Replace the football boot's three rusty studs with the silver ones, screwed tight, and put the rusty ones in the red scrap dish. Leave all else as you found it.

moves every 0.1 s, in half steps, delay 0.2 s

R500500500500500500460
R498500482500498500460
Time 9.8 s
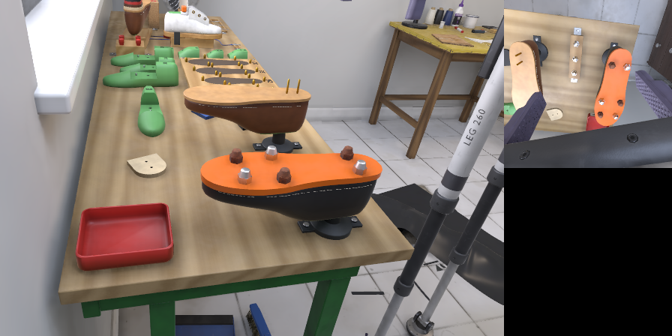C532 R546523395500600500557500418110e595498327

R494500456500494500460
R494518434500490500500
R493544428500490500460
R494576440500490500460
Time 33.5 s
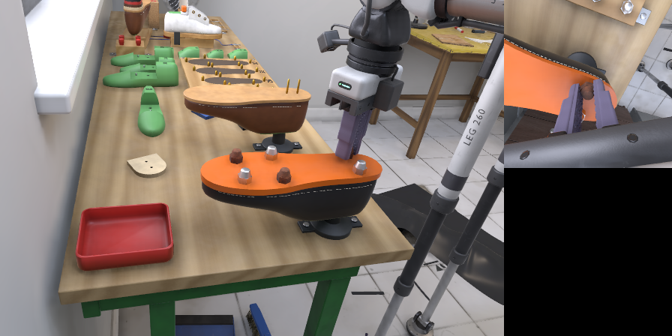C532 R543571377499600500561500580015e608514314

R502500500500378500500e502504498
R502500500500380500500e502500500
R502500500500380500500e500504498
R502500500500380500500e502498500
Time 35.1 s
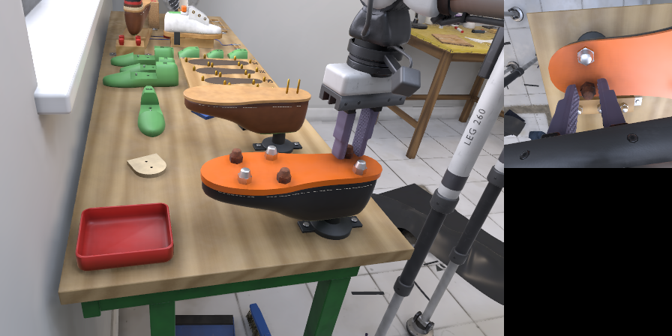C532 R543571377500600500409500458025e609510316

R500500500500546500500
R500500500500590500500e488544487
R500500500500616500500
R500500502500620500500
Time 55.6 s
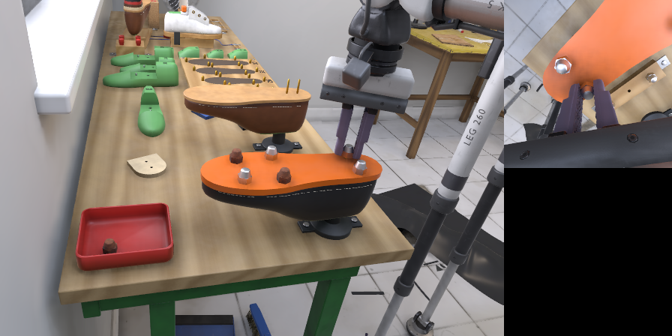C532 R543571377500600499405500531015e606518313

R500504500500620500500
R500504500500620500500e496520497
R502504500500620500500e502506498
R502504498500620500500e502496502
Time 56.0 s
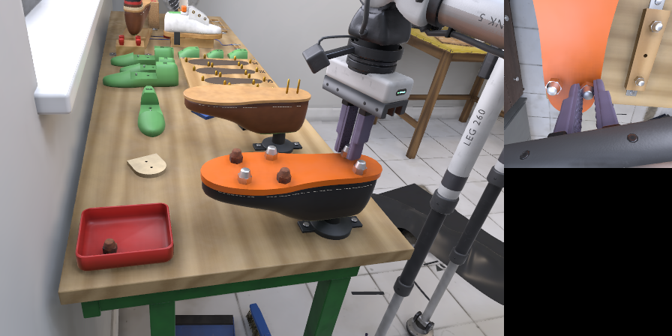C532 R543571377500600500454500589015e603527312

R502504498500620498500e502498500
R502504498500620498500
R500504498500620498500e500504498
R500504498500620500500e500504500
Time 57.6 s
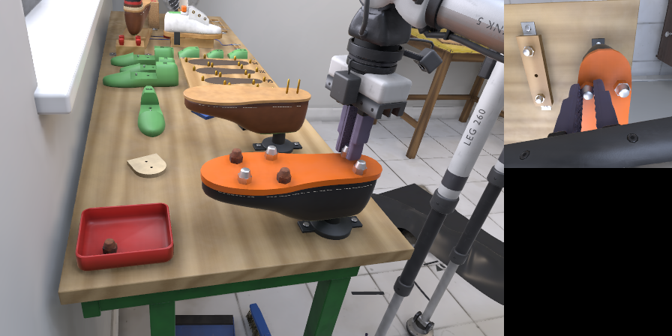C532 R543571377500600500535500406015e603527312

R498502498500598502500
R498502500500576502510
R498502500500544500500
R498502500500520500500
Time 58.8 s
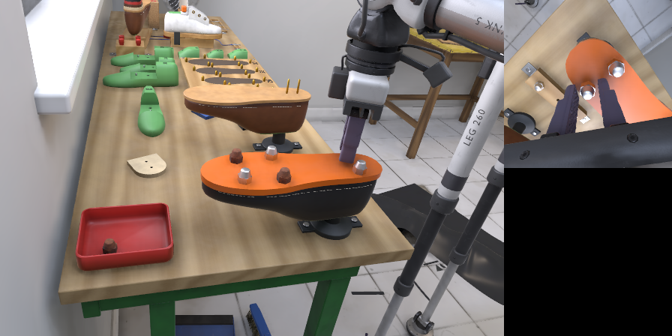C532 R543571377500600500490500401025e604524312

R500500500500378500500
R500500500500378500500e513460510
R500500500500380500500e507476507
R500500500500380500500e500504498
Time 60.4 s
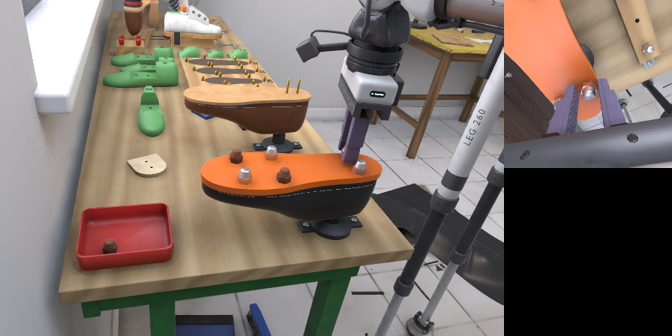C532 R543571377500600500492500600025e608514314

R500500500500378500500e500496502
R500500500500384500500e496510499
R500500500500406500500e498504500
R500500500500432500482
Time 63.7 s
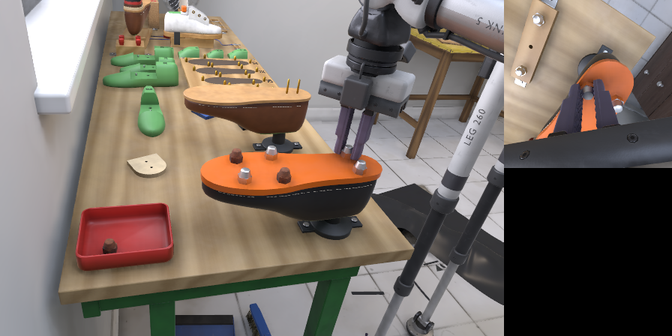C532 R543571377500600500578500437015e603527312

R498502496500620502500e500498502
R498502498500620500500
R498500498500618502500e496510501
R498500498500600502500
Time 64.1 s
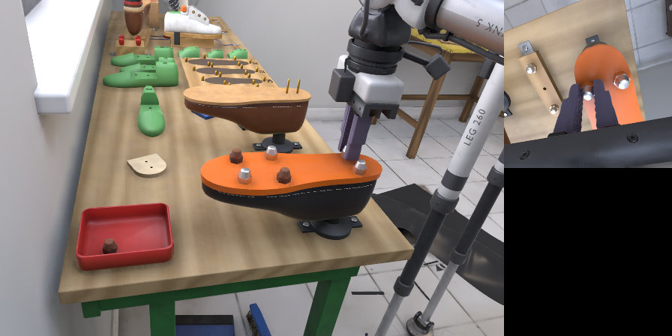C532 R543571377500600500506500400015e603528312

R498500498500576502510
R498500500500544500500
hold
hold
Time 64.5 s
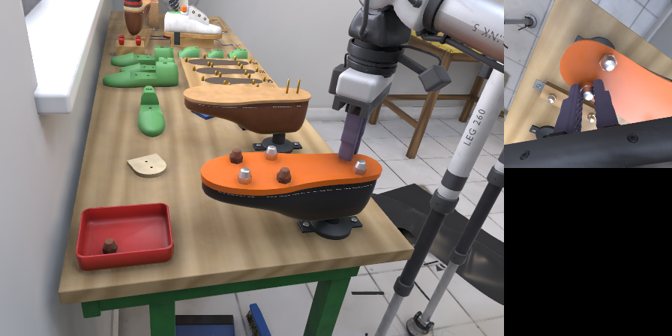C532 R543571377500600500446500416016e602531312

R500500500500492502500
R500500498500454502500
R500500498500410500500
R500500500500384500500
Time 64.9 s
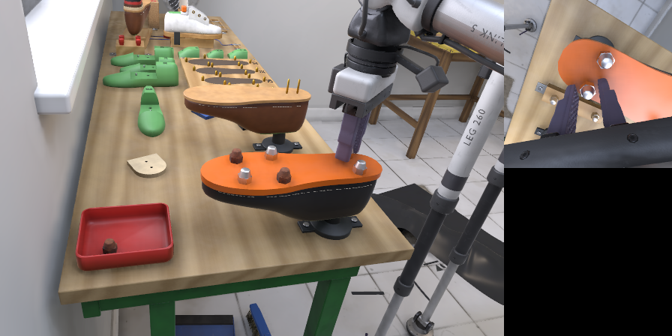C532 R543571377500600500446500416025e602532312

R500500500500380500500
R500500500500380500500
R500500500500378500500
R500500500500378500500
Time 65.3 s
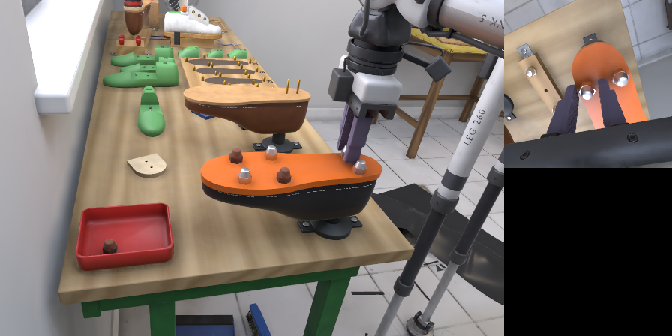C532 R543571377500600500520500402025e604525312

R500500500500378500500
R500500500500380500500e509470507
R500500500500380500500e506484503
R500500500500378500500e500500500
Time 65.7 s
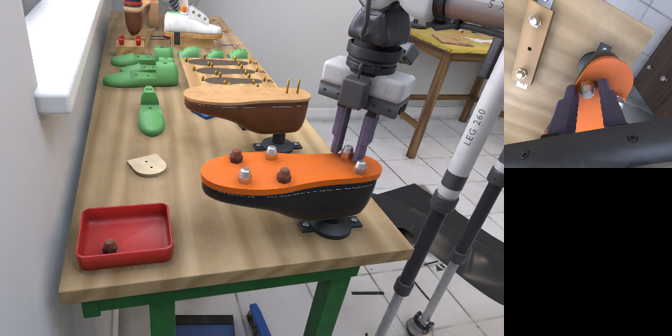C532 R543571377500600500586500449025e607516314

R500500500500378500500e502498500
R500500500500380500500e500504498
R500500500500380500500e500500500
R500500500500378500500e500504498
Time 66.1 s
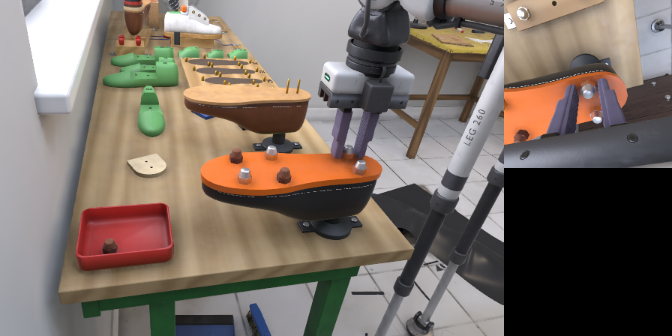C532 R543571377500600500595500530025e607514314

R500500500500378500500e502498500
R500500500500378502500e500504500
R500500500500380500500e502498500
R500500500500380500500e500502500
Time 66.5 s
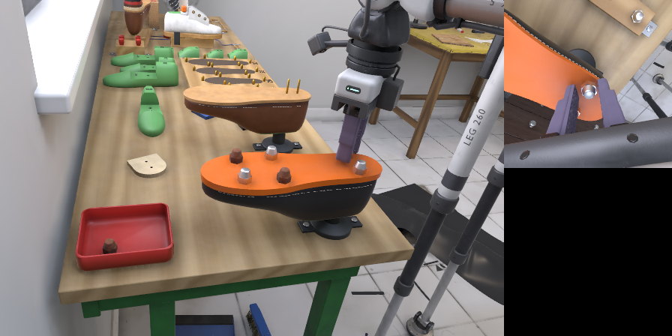C532 R543571377500600500542500591025e607514314

R500500500500378500500e500496502
R500500500500378500500e498504500
R500500500500378500500e500498500
R500500500500380500500e502490504
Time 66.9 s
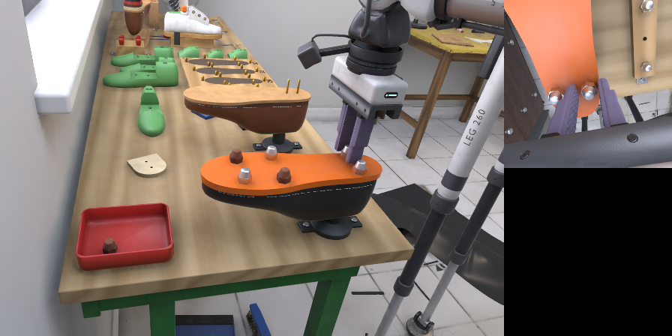C532 R543571377500600500461500592025e608514314

R500500500500384500500e500496502
R500500500500406500500
R500500500500432500482e501492504
R500500500500458498500e498498502
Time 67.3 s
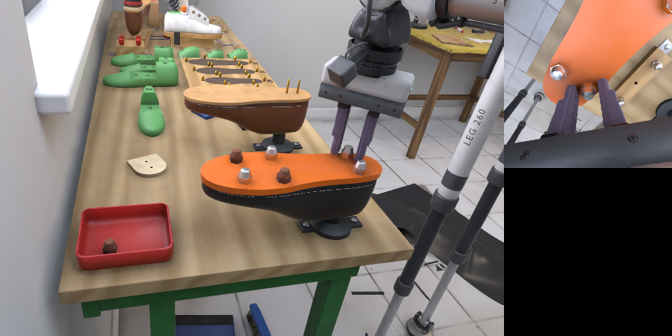C532 R543571377500600500406500535025e608513314

R500500500500476500500e496510499
R500500500500490500500
hold
hold
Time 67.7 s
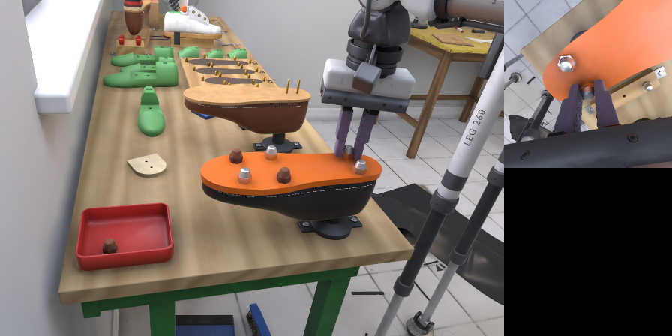C532 R543571377500600500400500509016e608513315

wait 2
R500500500500546500500
R500500500500592500500e487542490
R500500500500620500500
R500500500500620500500
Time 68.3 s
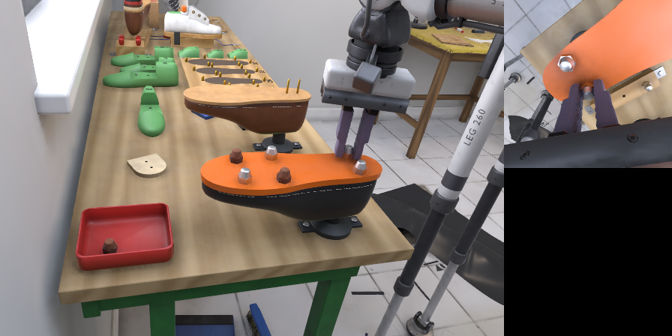C532 R543571377500600500402500518015e607514314

R500500500500620500500
R500500500500622500500
R500500500500622500500e492518499
R502500500500622500500e498510498
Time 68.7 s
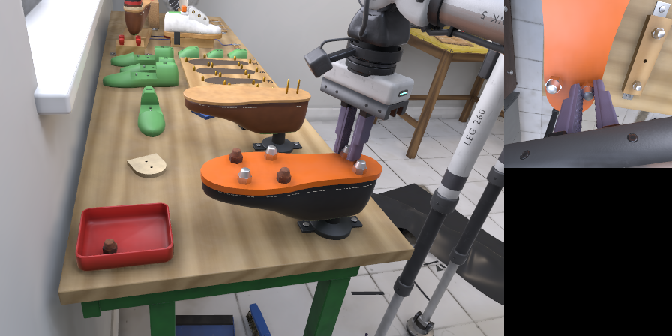C532 R542571377500600500446500584015e604524312

R502500500500620500500e502498500
R502500498500620500500e502500500
R502500498500622500500
R502500498500622500500e502500500
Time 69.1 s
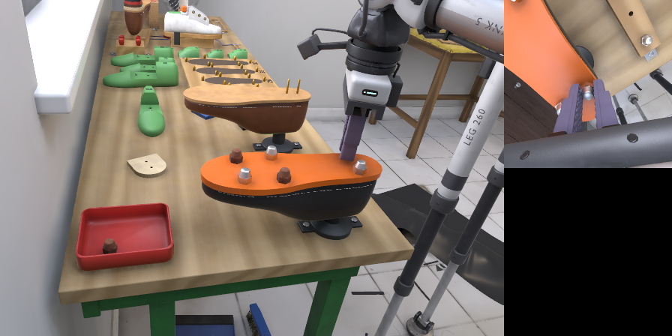C532 R542571377500600500526500596015e603527312

R502500498500622500500e500502500
R500500498500620500500e504492499
R499500496500620500500e502498500
R499500496500620500500e502498500
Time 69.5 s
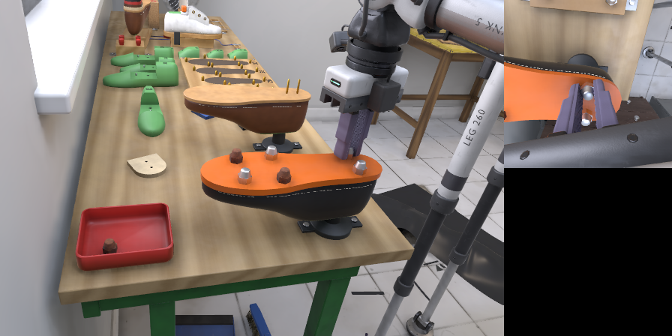C532 R543571377500600500589500545015e603527312

R499500496500622500500e504494499
R499500496500622500500
R499500496500620500500e504494499
R498500496500620502500e502500500
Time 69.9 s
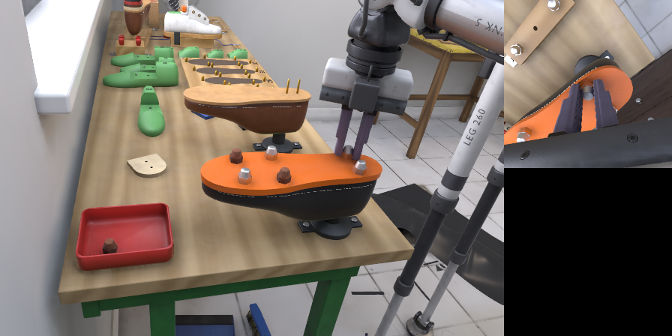C532 R543571377500600500593500464015e603527312

R498500498500620502500e500502500
R498500498500622502500e500502500
R498500498500622502500
R498500498500618502500
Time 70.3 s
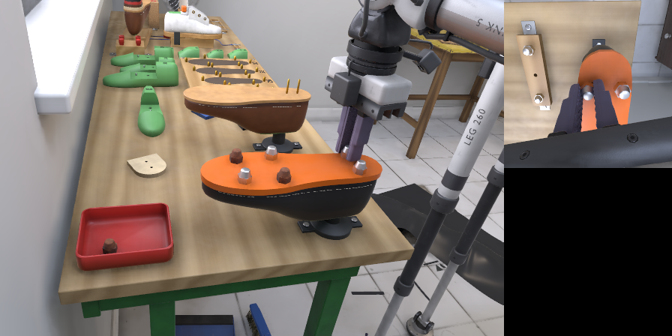C532 R543571377500600500537500407015e603528312

R498500498500600500500
R498500498500576500510
R498500500500544502500
hold
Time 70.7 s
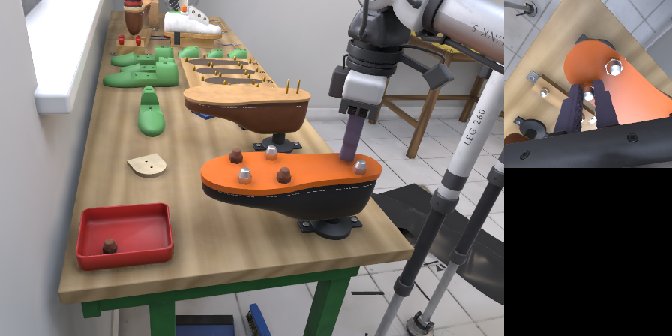C532 R543571377501600500460500408015e602532312

R498500500
R498500500500500500500
hold
R500500500500492500500e504490499
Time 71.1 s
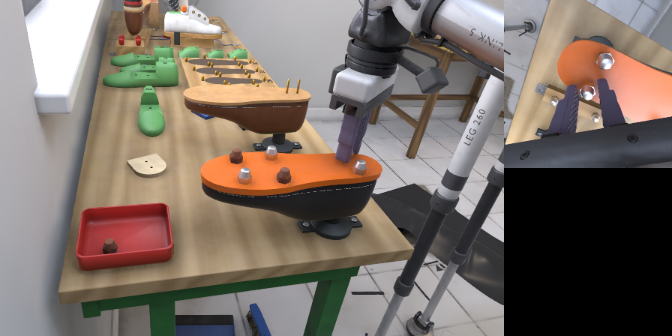C532 R543571377500600500443500418025e601534312

R500500500500454500500
R500500500500410500500
R500500500500384500500
R500500498500378500500
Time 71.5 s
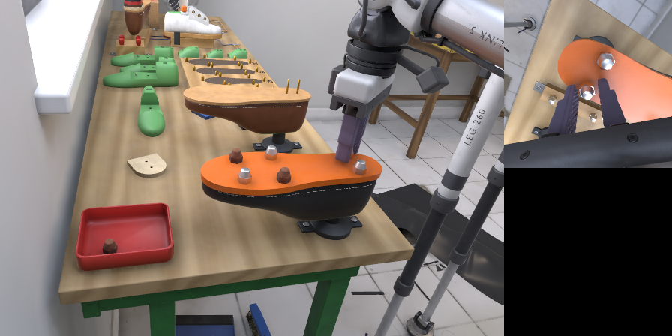C532 R543571377500600500452500412025e602532312

R502500500500378500500
R500500500500380500500
R500500500500380500500
R500500500500380500500e516448512
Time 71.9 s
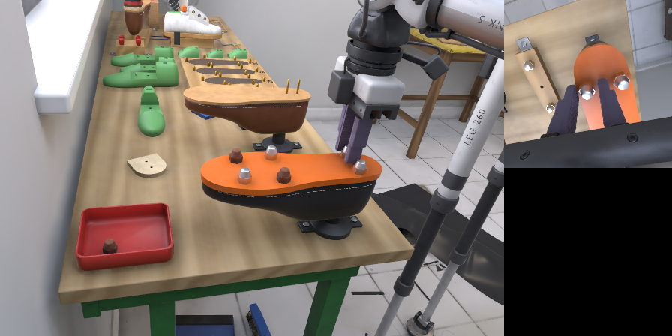C532 R543571377500600500531500405025e604524312

R500500500500378500500e515454510
R500500500500378500500e508482503
R500498500500378502500e504496499
R500500500500380500500e500506498
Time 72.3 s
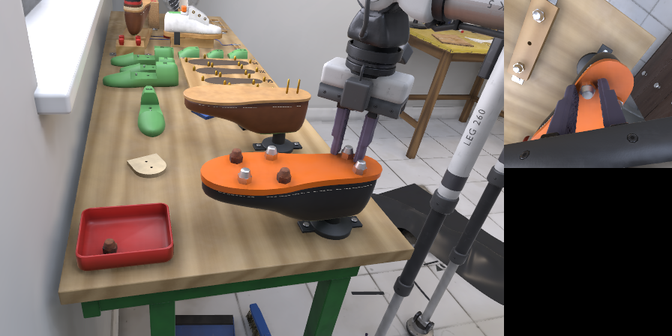C532 R543572377500600500591499458025e607514314

R500500500500380500500
R500500500500380500500e500500500
R500498500500378500500e502494502
R500500500500378500500e498510496
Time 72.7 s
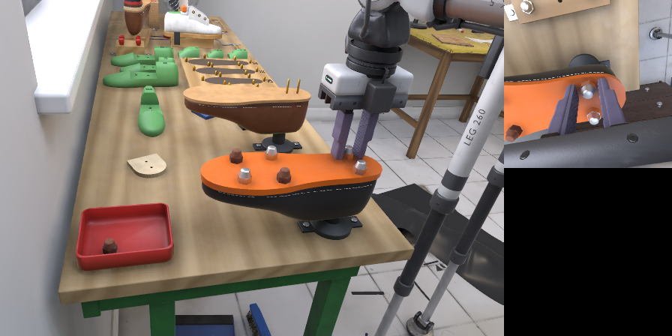C532 R543572377500600500592500539025e607514315

R500500498500378500500e502496502
R500500500500380500500e500506498
R500500500500380500500e502494502
R500500500500378500500e498506498
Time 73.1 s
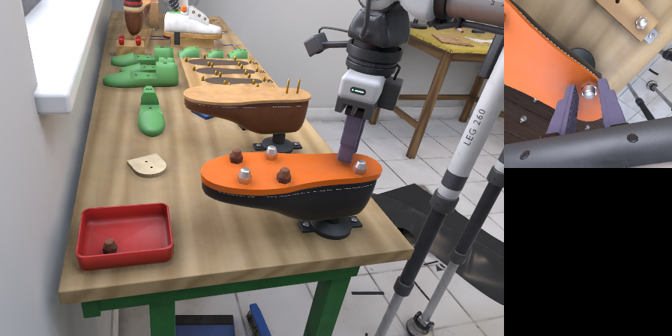C532 R543571377500600500532500595025e608514314

R500500500500378500500e502494502
R500502500500378500500e500506498
R500500500498380500500e502492502
R500500500500384500500e496508499
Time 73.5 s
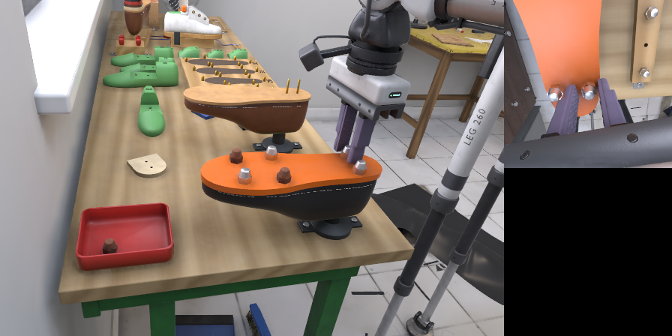C532 R543571377500600500452500588025e608514314

R500500500500406500500e500504498
R500500500500432500482
R500500500500458500500
R500500500500476500500
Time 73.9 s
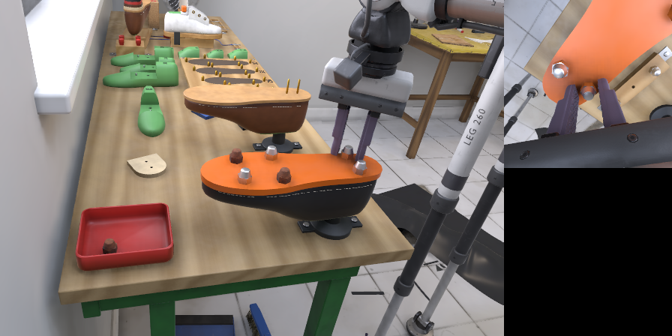C532 R543572377500600500404500529025e608514314

R500500500500490500500
hold
hold
R500500500500500500500
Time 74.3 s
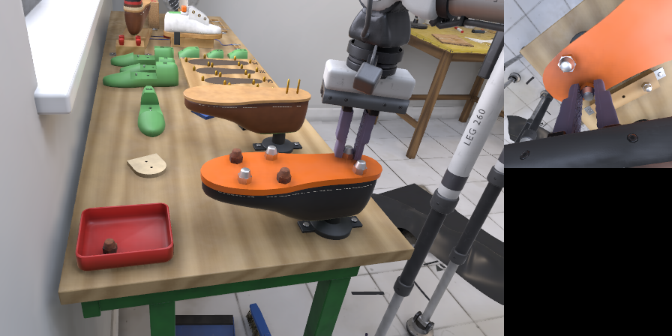C532 R543572377500600500400500509016e608512315

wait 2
R500500500500546500500
R500500500500592500500e488544487
R500500500500620500500
R500500500500620500500
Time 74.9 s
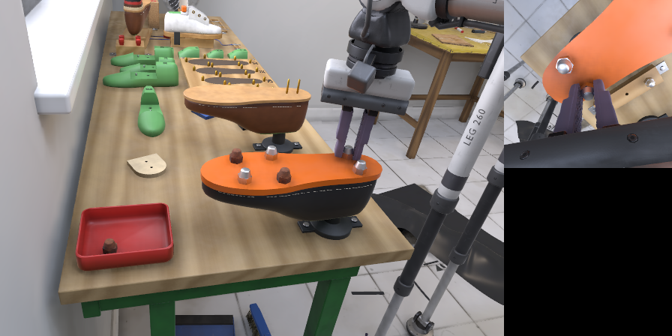C532 R543572377500600500404500527015e608513315

R500500500500622500500
R502500500500622500500e483548494
R502500500500622500500
R502500500500620500500e496508501
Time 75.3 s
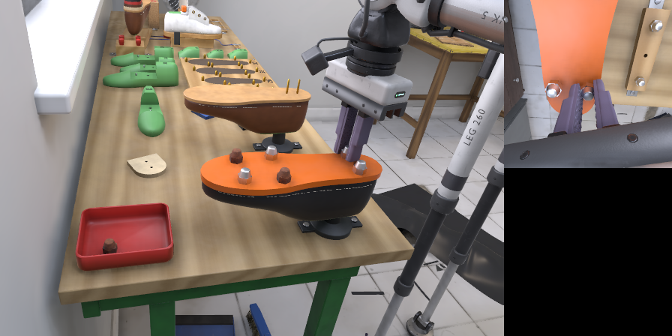C532 R542572377500600500456500590015e605523312

R502500500500620500500
R502500498500620500500e504496499
R502500498500622500500e500502500
R502500498498622500500e500500500
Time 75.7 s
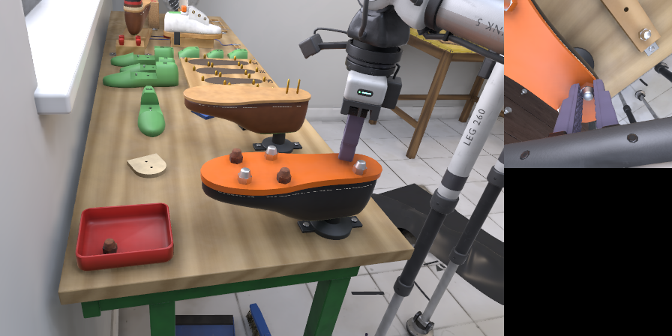C532 R542572377500600500536500593015e603527312

R502500498498622500500e502496500
R501500496500620500500
R501500496500620500500e506492499
R499500496500620500500e502496500
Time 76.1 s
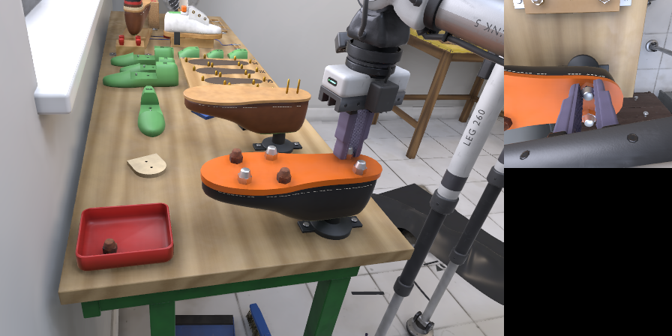C532 R543572377500600500593500536015e603528312

R499500496498622500500e504484501
R499500496500622500500e502496500
R499500496500620500500
R498500496500620502500e502500500
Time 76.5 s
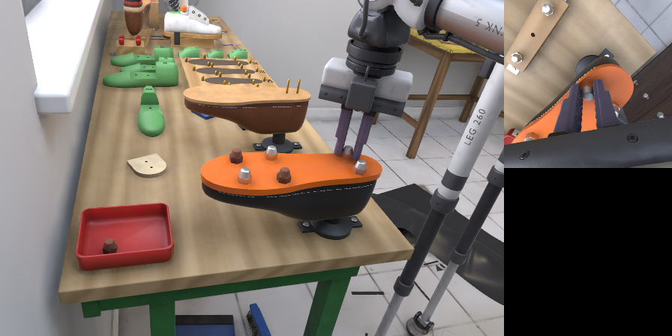C532 R543572377500600500589500455015e603527312

R498500496500622502500e500498502
R498500496500622502500e504490501
R498500496500620502500e500498502
R498500498500616502500
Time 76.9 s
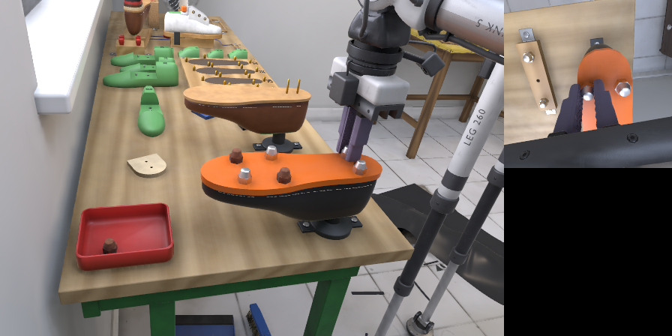C532 R543572377501600500526500403015e603527312

R496500499500600502500
R496500499500578502510
R498500500500544502500
hold
